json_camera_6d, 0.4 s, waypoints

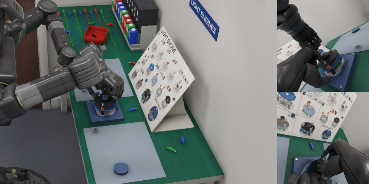R -104 15 1886, -6 81 58, 95 23 -22, 10, tips 15 28 124, 15 66 125, 7 42 72, -10 41 64, -21 39 59. L -171 12 1922, 39 87 29, -74 10 66, 28, tips 15 -17 125, 15 -77 125, 6 -44 75, -10 -40 66, -21 -39 60. Base. Camera 1246, 8 -79 -60
{"right": {"position": [-0.104, 0.015, 1.886], "rotation": [0.311, -0.539, 0.783, 0.949, 0.227, -0.220], "gripper": 0.010, "thumb": [0.015, 0.028, 0.124], "index": [0.015, 0.066, 0.125], "middle": [0.007, 0.042, 0.072], "ring": [-0.010, 0.041, 0.064], "little": [-0.021, 0.039, 0.059]}, "left": {"position": [-0.171, 0.012, 1.922], "rotation": [-0.548, 0.474, -0.689, -0.742, 0.104, 0.662], "gripper": 0.028, "thumb": [0.015, -0.017, 0.125], "index": [0.015, -0.077, 0.125], "middle": [0.006, -0.044, 0.075], "ring": [-0.010, -0.040, 0.066], "little": [-0.021, -0.039, 0.060]}, "base": [0.000, 0.000, 0.000]}

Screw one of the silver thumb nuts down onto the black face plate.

{"right": {"position": [-0.104, 0.016, 1.887], "rotation": [0.318, -0.537, 0.781, 0.946, 0.232, -0.226], "gripper": 0.007, "thumb": [0.015, 0.032, 0.124], "index": [0.015, 0.062, 0.125], "middle": [0.007, 0.043, 0.074], "ring": [-0.010, 0.040, 0.066], "little": [-0.021, 0.039, 0.059]}, "left": {"position": [-0.172, 0.014, 1.924], "rotation": [-0.548, 0.473, -0.690, -0.747, 0.096, 0.658], "gripper": 0.026, "thumb": [0.015, -0.017, 0.125], "index": [0.016, -0.072, 0.125], "middle": [0.006, -0.044, 0.075], "ring": [-0.010, -0.040, 0.067], "little": [-0.021, -0.039, 0.060]}, "base": [0.000, 0.000, 0.000]}
